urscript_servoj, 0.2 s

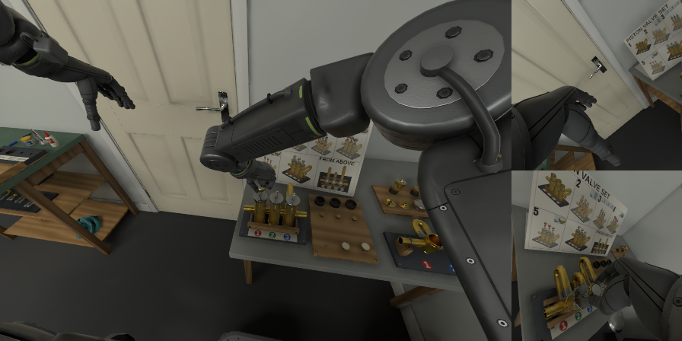R joints 127 -14 -126 88 108 -81 139, 472 56 177, 0 0 -100, 60 -80 0, 6, tips 9 29 103, 14 58 104, 6 37 53, -8 36 47, -18 35 43. L joints 168 75 -136 110 97 -81 31, 445 369 385, 0 0 -100, -100 0 0, 81, tips 13 10 103, 18 -89 104, 3 -90 105, -11 -90 102, -24 -88 86. Torso joints 696. Base. Camera 135 16 560, 72 11 -68, 15 -99 0
servoj([2.2126, -0.2483, -2.2070, 1.5418, 1.8830, -1.4052, 2.4300]) # right
rq_move(236) # right
set_thumb([0.009, 0.029, 0.103]) # right
set_index([0.014, 0.058, 0.104]) # right
set_middle([0.006, 0.037, 0.053]) # right
set_ring([-0.008, 0.036, 0.047]) # right
set_little([-0.018, 0.035, 0.043]) # right
servoj([2.9305, 1.3041, -2.3682, 1.9207, 1.7000, -1.4179, 0.5347]) # left
rq_move(0) # left
set_thumb([0.013, 0.010, 0.103]) # left
set_index([0.018, -0.089, 0.104]) # left
set_middle([0.003, -0.090, 0.105]) # left
set_ring([-0.011, -0.090, 0.102]) # left
set_little([-0.024, -0.088, 0.086]) # left
set_torso([0.696])
set_base([0.000, 0.000, 0.0000])

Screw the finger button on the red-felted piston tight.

servoj([2.2269, -0.2925, -2.2523, 1.4785, 1.9859, -1.4192, 2.4594]) # right
rq_move(255) # right
set_thumb([0.022, 0.068, 0.076]) # right
set_index([0.026, 0.010, 0.070]) # right
set_middle([0.006, 0.038, 0.053]) # right
set_ring([-0.008, 0.035, 0.048]) # right
servoj([2.9296, 1.3010, -2.3678, 1.9193, 1.7014, -1.4170, 0.5353]) # left
set_base([0.000, 0.000, -0.0003])
